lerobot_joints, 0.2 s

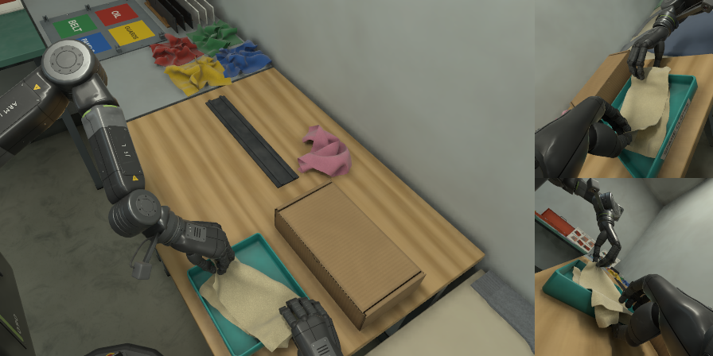R joints 36 45 -25 74 131 -77 -85, 493 -224 31, 10 70 -71, 10 70 71, 34, tips 15 23 124, 21 72 126, 4 71 125, -13 72 122, -27 74 109. L joints 113 16 -115 120 48 -57 93, 418 -56 68, 9 -5 -99, -86 51 -10, 0, tips 16 -42 123, 20 -57 126, 5 -55 125, -12 -50 122, -27 -51 109. Torso joints 258. Base. Camera 282 -465 841, 36 55 -76, 84 -54 0
{"right_j1.pos": 36.4, "right_j2.pos": 44.7, "right_j3.pos": -25.3, "right_j4.pos": 73.7, "right_j5.pos": 131.0, "right_j6.pos": -77.0, "right_j7.pos": -85.0, "right_grip.pos": 35, "right_thumb_x.pos": 14.5, "right_thumb_y.pos": 22.6, "right_thumb_z.pos": 124.3, "right_index_x.pos": 21.4, "right_index_y.pos": 71.7, "right_index_z.pos": 125.5, "right_middle_x.pos": 4.0, "right_middle_y.pos": 71.0, "right_middle_z.pos": 125.5, "right_ring_x.pos": -12.7, "right_ring_y.pos": 72.0, "right_ring_z.pos": 121.8, "right_little_x.pos": -27.4, "right_little_y.pos": 73.9, "right_little_z.pos": 109.4, "left_j1.pos": 112.6, "left_j2.pos": 16.0, "left_j3.pos": -115.0, "left_j4.pos": 119.6, "left_j5.pos": 47.7, "left_j6.pos": -56.8, "left_j7.pos": 92.8, "left_grip.pos": 0, "left_thumb_x.pos": 15.9, "left_thumb_y.pos": -42.2, "left_thumb_z.pos": 123.1, "left_index_x.pos": 20.0, "left_index_y.pos": -56.8, "left_index_z.pos": 125.6, "left_middle_x.pos": 4.6, "left_middle_y.pos": -54.8, "left_middle_z.pos": 124.7, "left_ring_x.pos": -12.5, "left_ring_y.pos": -49.6, "left_ring_z.pos": 121.8, "left_little_x.pos": -27.5, "left_little_y.pos": -51.4, "left_little_z.pos": 109.1, "t1.pos": 258.2, "forward.pos": 0.0, "left.pos": 0.0, "turn_left.pos": 0.0}

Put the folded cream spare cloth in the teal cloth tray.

{"right_j1.pos": 36.2, "right_j2.pos": 45.1, "right_j3.pos": -25.0, "right_j4.pos": 74.6, "right_j5.pos": 131.2, "right_j6.pos": -76.8, "right_j7.pos": -84.5, "right_grip.pos": 35, "right_thumb_x.pos": 14.6, "right_thumb_y.pos": 22.3, "right_thumb_z.pos": 124.3, "right_index_x.pos": 21.4, "right_index_y.pos": 71.5, "right_index_z.pos": 125.5, "right_middle_x.pos": 4.0, "right_middle_y.pos": 71.7, "right_middle_z.pos": 125.5, "right_ring_x.pos": -12.7, "right_ring_y.pos": 72.3, "right_ring_z.pos": 121.7, "right_little_x.pos": -27.4, "right_little_y.pos": 74.1, "right_little_z.pos": 109.4, "left_j1.pos": 112.6, "left_j2.pos": 16.0, "left_j3.pos": -115.0, "left_j4.pos": 119.6, "left_j5.pos": 47.7, "left_j6.pos": -56.8, "left_j7.pos": 92.8, "left_grip.pos": 0, "left_thumb_x.pos": 18.9, "left_thumb_y.pos": -69.4, "left_thumb_z.pos": 109.3, "left_index_x.pos": 19.7, "left_index_y.pos": -37.5, "left_index_z.pos": 117.3, "left_middle_x.pos": 4.9, "left_middle_y.pos": -46.6, "left_middle_z.pos": 120.6, "left_ring_x.pos": -12.5, "left_ring_y.pos": -49.5, "left_ring_z.pos": 121.8, "left_little_x.pos": -27.6, "left_little_y.pos": -52.2, "left_little_z.pos": 109.1, "t1.pos": 258.2, "forward.pos": 0.0, "left.pos": -0.1, "turn_left.pos": 0.0}
